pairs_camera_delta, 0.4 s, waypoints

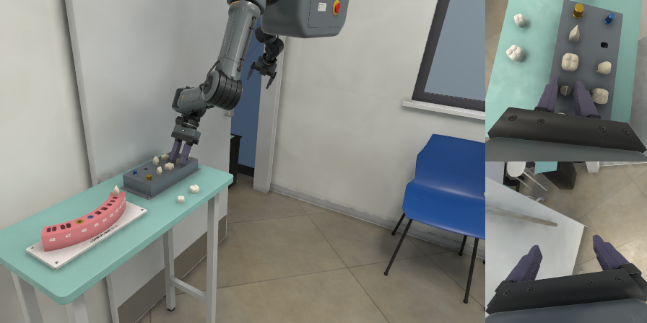R 79 -400 1705, -31 54 78, 91 40 8, 94. L -241 -8 1284, -30 95 -5, -87 -25 43, 32. Base. Camera 618, 6 -90 -42

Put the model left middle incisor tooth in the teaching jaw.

R: position x=+0 y=+0 z=+0 | L: position x=+0 y=+0 z=+0 rotation rx=+0.1 ry=+0.0 rz=+0.0 grip=-32 | base forward=+0 left=+0 turn_left=+0.0
